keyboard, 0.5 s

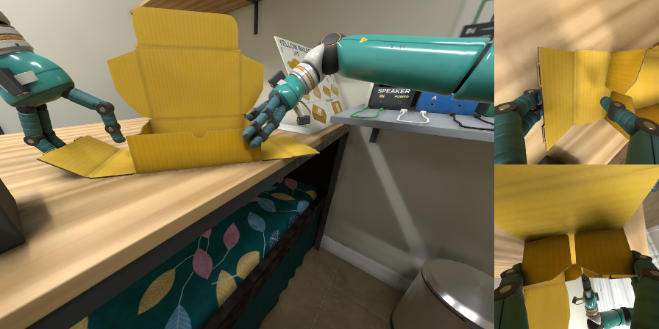R -5 92 378, -76 63 -16, 16 -6 -99, 126, tips 0 -83 141, 12 81 143, -12 81 142. L -283 103 305, 33 93 16, 91 -36 19, 70, tips 0 44 144, 12 -44 145, -12 -42 145. Base. Head -7 25. Camera 979, 0 42 91, 100 0 0

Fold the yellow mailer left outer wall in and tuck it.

L> d32 r47 s3 i7 middle 0 -1 0
